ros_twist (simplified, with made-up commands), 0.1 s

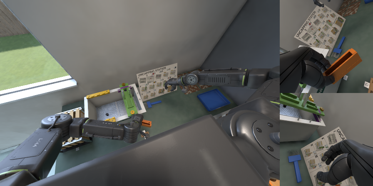R 423 -362 295, 0 0 -100, 82 57 0, 24, tips 13 21 104, 20 57 105, 5 57 105, -9 34 56, -18 33 50. L 275 -80 247, -1 -2 -100, -83 56 0, 12, tips 13 -27 104, 20 -53 105, 5 -52 106, -9 -35 47, -18 -35 43. Base. Head -19 57. Camera 119 -26 863, 51 -18 -84, -33 -94 0

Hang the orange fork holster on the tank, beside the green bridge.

right_twist: {linear: {x: 0.000, y: 0.000, z: 0.000}, angular: {x: 0.00, y: 0.00, z: 0.00}}
right_gripper: {position: 0.023}
right_thumb: {thumb_x: 0.000, thumb_y: 0.000, thumb_z: 0.000}
right_index: {index_x: 0.000, index_y: 0.000, index_z: 0.000}
right_middle: {middle_x: 0.000, middle_y: 0.000, middle_z: 0.000}
right_ring: {ring_x: 0.000, ring_y: 0.000, ring_z: 0.000}
right_little: {little_x: 0.000, little_y: 0.000, little_z: 0.000}
left_twist: {linear: {x: 0.017, y: -0.001, z: 0.217}, angular: {x: -0.01, y: -0.04, z: -0.69}}
left_gripper: {position: 0.000}
left_thumb: {thumb_x: 0.000, thumb_y: 0.000, thumb_z: 0.000}
left_index: {index_x: 0.000, index_y: 0.000, index_z: 0.000}
left_middle: {middle_x: 0.000, middle_y: 0.000, middle_z: 0.000}
left_ring: {ring_x: 0.000, ring_y: 0.000, ring_z: 0.000}
left_little: {little_x: 0.000, little_y: 0.000, little_z: 0.000}
cmd_vel: {linear: {x: 0.000, y: 0.000}, angular: {z: 0.00}}
head: {pan: 0.00, tilt: 0.00}
